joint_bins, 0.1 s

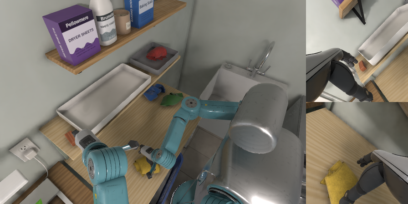R joints 94 -20 -97 83 -127 102 -63, 416 151 930, 0 0 -100, 96 -27 0, 96, tips 15 -12 123, 21 106 124, 4 106 125. L joints 142 69 -92 104 89 -78 31, 502 340 1273, 26 -3 -97, -96 11 -26, 88, tips 15 5 124, 21 -99 125, 4 -98 126. Torso joints 282. Base. Camera 205 432 1787, 37 -55 -75, -81 -58 3

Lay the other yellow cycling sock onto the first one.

120 128 130 126 119 131 125 255 128 128 128 128 128 128 128 128 128 128 128 128 128 128 128 128 233 128 128 128 128 128 128 128 128 128 128 128 128 128
